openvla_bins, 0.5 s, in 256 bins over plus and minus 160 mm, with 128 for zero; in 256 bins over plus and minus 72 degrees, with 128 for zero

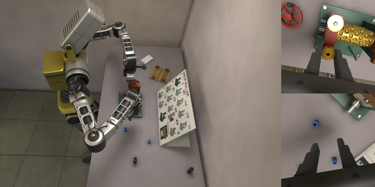R -49 138 1156, -6 59 80, 61 -61 50, 36. L -67 -70 1272, -6 59 80, 0 80 -59, 24. Base. Camera 1166, 6 -59 -80

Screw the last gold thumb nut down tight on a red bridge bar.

128 128 128 128 128 128 83 128 131 132 128 130 132 0 128 128 128
